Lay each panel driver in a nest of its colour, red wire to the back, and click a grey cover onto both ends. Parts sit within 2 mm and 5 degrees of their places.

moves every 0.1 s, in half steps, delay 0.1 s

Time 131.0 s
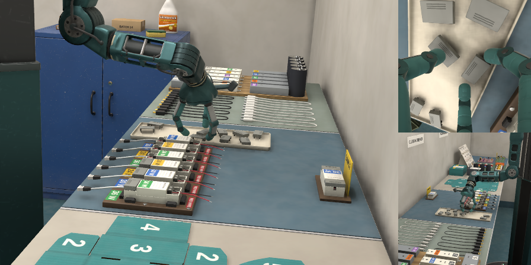C517 R510611619510597524463526411057t500463653i532518653m468518652e435543603

R500506500t500505500m504498500
Rt500505500i495497500m505497500
Rt500504500m505497500
Rt500502499i496498499m504498499
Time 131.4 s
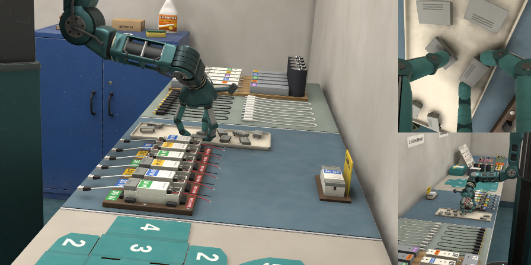C517 R511612619510597524463526411046t500470652i527516653m472516653e436543602

Rt500504498i493496497m507496497
hold
hold
hold
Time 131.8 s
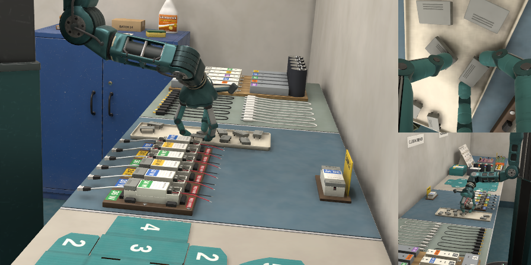C517 R511612619510597524463526411042t500474651i526515652m473516652e436543602

R500484500502500499500
R499468496500502497500
R498456478500508497500
R495454458500516497500
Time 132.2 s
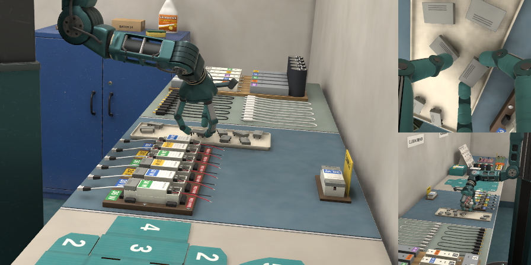C517 R511608619511596524463526411042t500474651i526515652m473516652e435543603

R494458431500526500500
R494466408498536501500
R493474394497540502500
R494480388497542502500
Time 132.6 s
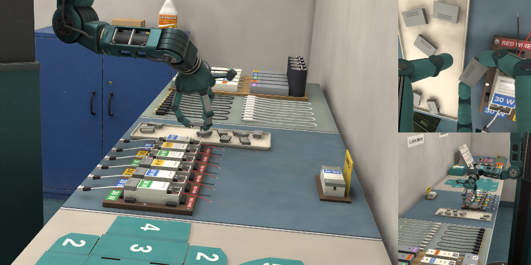C517 R510599603516596521446527420042t500474651i526515652m473516652e431543605

R494484385497544502500
R495488382497544502500
R492492382497544502500
R491494381497542502500
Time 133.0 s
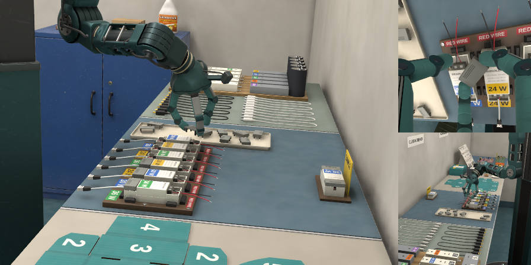C517 R508596577521597514422525443042t500474651i526515652m473516652e435543605

R491496381497542500500
R492498379497540500500
R491500381497540500500
R491500381497538500500
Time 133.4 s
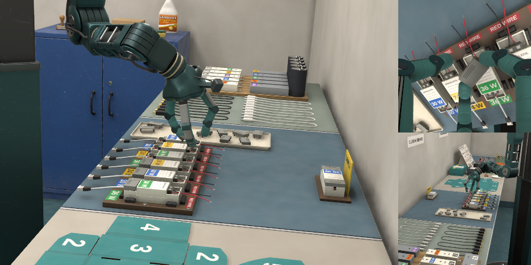C517 R506595552524597507409525467042t500474651i526515652m473516652e441543599

R489504382499538498500
R489506382500538497500
R489510385500536497500
R488512390499534498500
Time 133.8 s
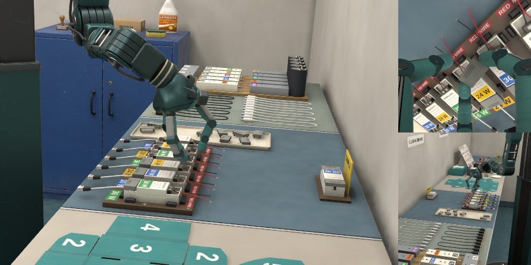C517 R504596531526596501404526490042t500474651i526515652m473516652e444542590

R489516405500528500500
R493518422501524502500
R497520447501518502500
R497522467501512502500
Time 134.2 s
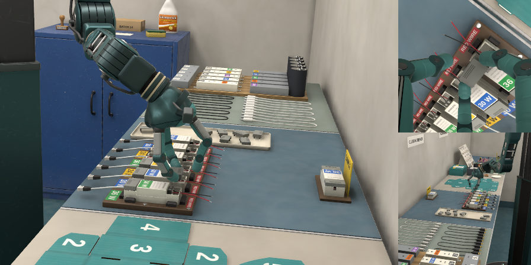C517 R502600512526596497404526508042t500474651i526515652m473516652e447539578

R499514486
hold
R500500500
hold
hold
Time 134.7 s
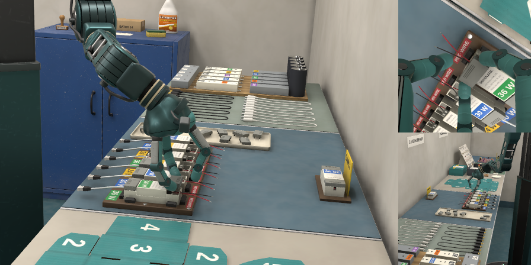C517 R502602509526597497404526512042t500474651i526515652m473516652e448538574

R500504500
R500510500498500501500
R500514500t500497501i497498499m503498499
R500514503t500493502i502501500m499501500
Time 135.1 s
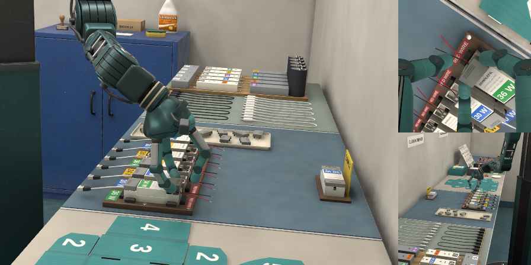C517 R501604509525597496404525512042t500474651i526515652m473516652e449538574

R501510502t500490501i505503500m496502500
R500506500t500492501i505503500m496502500
R500504500i505503500
Ri502501500
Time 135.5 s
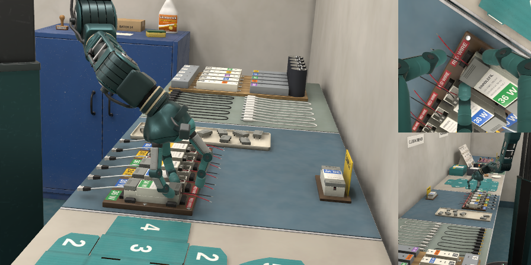C517 R502606509525597496404525511054t500464652i530518652m469518652e449538574

hold
hold
R500488500m499501501
R500476503
R502468516496496501500
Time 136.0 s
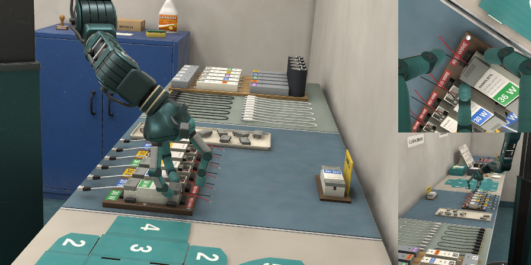C517 R502604509525597496404526511057t500464652i532518652m468518652e449538574

R504468535491490502500
R508470562488480504500
R510476588486472508500
R513482609483468511500
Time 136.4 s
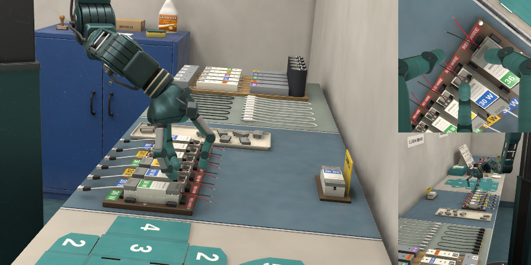C517 R503598521523597492403523497057t500464652i532518652m468519653e446541586

R515486617483464514500
R515490620484462512500
R515494620487460513500
R515496620487460513500
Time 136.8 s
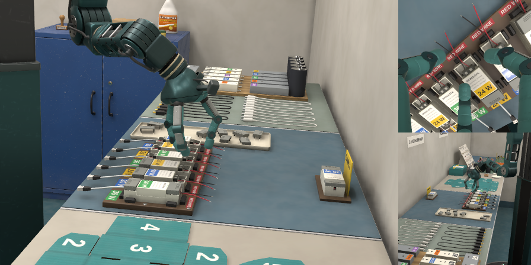C517 R506595542518597486404513474057t500464652i532518652m468519653e441543598

R516498619487458510500
R515500617489458509500
R514502616488456507500
R516502615489456506500
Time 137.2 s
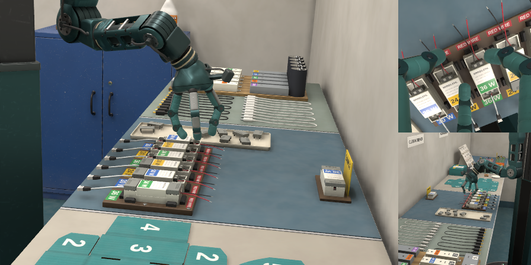C517 R509595566515597481416502446057t500464652i532518652m468519653e433543606

R516504615491456505500
R513506611492456503500
R513508611491456502500
R512510610490456500500
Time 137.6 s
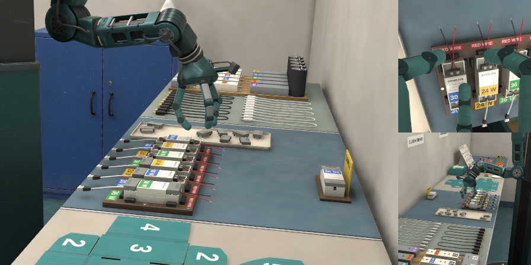C517 R512596589518596478436494423057t500464652i532518652m468519653e427542606

R510514611490456500500
R511518608492458499500
R511520605492460499500
R508524592492466499500
